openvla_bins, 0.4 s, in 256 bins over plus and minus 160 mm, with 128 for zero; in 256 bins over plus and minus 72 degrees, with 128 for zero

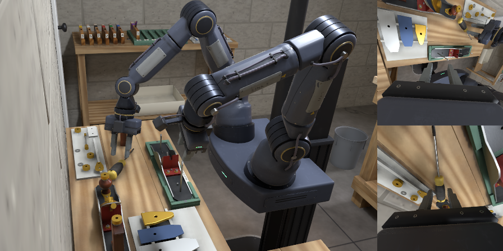R -229 92 1275, -13 98 16, 97 16 -19, 37. L -10 61 974, -19 55 81, -24 -83 51, 38. Base. Camera 1612, 6 -88 -47

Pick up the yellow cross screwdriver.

126 151 140 128 128 128 86 128 128 128 128 128 128 88 128 128 128
